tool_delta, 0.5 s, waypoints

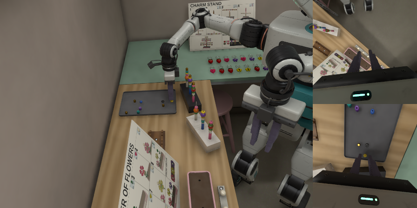R 2 817 993, 0 100 0, 3 0 100, 26. L 241 566 454, 0 100 0, 75 0 -66, 30. Base. Camera 864, -6 66 75, 100 9 0

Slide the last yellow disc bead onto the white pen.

R497501529500500500500 L500500500 B500500500
